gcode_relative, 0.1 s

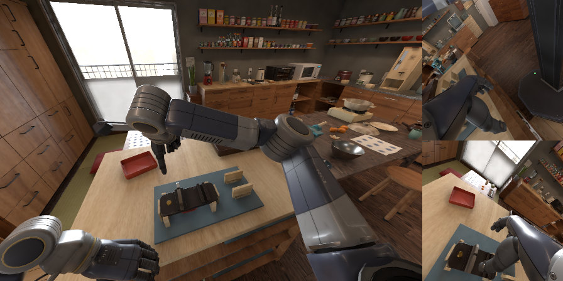R 488 70 286, 0 2 -100, 100 2 0, 81, tips 15 -2 124, 23 92 126, 6 96 125, -10 40 66, -21 39 60. L 256 162 96, -2 -2 -100, 8 100 -2, 82, tips 15 2 124, 21 -94 125, 4 -96 125, -12 -96 122, -28 -97 106. Base. Head -10 33. Camera 120 -14 587, 82 -15 -55, -18 -98 0

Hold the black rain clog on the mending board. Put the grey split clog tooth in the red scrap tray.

T1 G91 G1 X0.9 Y-7.4 Z-9.5 A0.9 B0.1 C0.9 S60.9
T1 M100 (thumb) 0.0 3.2 -0.2
T1 M100 (index) -0.4 -5.0 0.0
T1 M100 (middle) 0.0 -4.3 0.0
T2 G91 G1 X10.8 Y-5.6 Z11.6 A0.1 B-1.5 C0.7 S60.5
T2 M100 (thumb) 0.0 -2.9 -0.2
T2 M100 (index) 0.0 3.4 -0.2
T2 M100 (middle) 0.0 4.3 0.0
T2 M100 (ring) 0.0 4.3 0.0
T2 M100 (little) -0.4 3.0 1.0
